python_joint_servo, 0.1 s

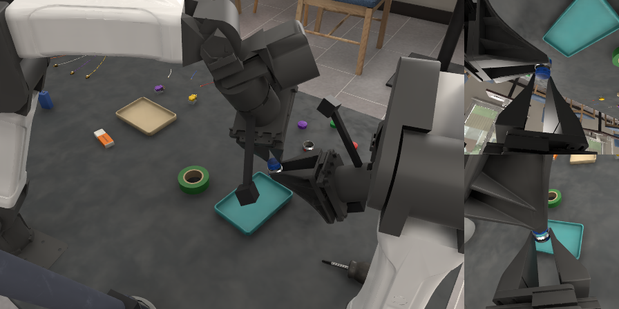R joints 4 4 132 44 28 92, 300 -110 121, -6 88 -47, 100 6 -3, 23. L joints 63 26 69 62 115 64, 300 -98 146, 54 -12 -84, -4 98 -17, 20. Camera -143 -254 580, 66 34 -67, 43 -90 -4
right.servo_j([0.075, 0.063, 2.301, 0.772, 0.489, 1.610])
right.gripper.move(0.023)
left.servo_j([1.107, 0.460, 1.200, 1.086, 2.010, 1.110])
left.gripper.move(0.020)

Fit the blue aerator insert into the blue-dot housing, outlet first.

right.servo_j([0.075, 0.063, 2.301, 0.774, 0.480, 1.610])
right.gripper.move(0.013)
left.servo_j([1.107, 0.460, 1.200, 1.086, 2.010, 1.113])
left.gripper.move(0.015)
